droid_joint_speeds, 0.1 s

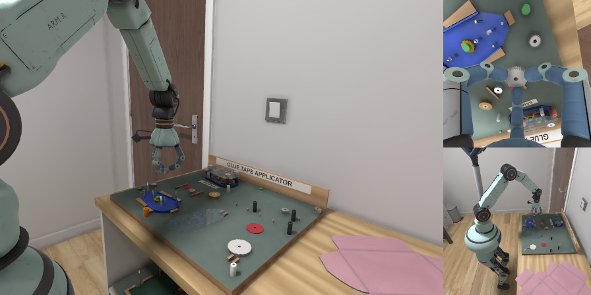R joints -28 35 99 -4 42 0, 449 244 89, 0 0 -100, 86 50 0, 26, tips 0 -23 132, 17 10 133, -18 10 132. Torso joints 303. Base. Camera 15 -418 357, 72 66 -23, 68 -73 4

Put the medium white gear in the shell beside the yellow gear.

[-0.01, -0.39, 0.77, -0.11, -0.41, 0.81, 0.92, 0.000, 0.000, 0.000, 0.000, 0.000, 0.000, 0.000, 0.000, 0.000, 0.000, 0.000, 0.000, 0.00]
